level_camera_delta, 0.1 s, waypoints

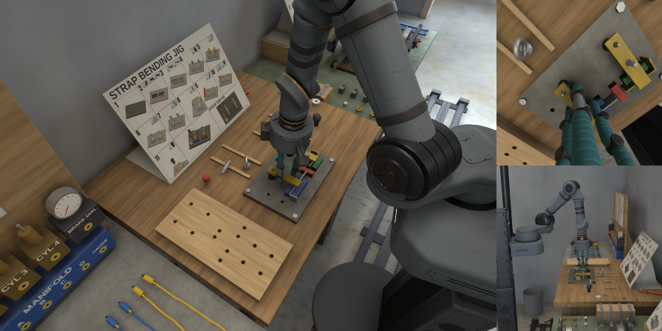R 87 690 534, -2 100 2, 55 0 83, 33. Base. Camera 741, -1 77 63, 100 2 0

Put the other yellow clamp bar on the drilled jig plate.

R501499501500500499515 B500500500
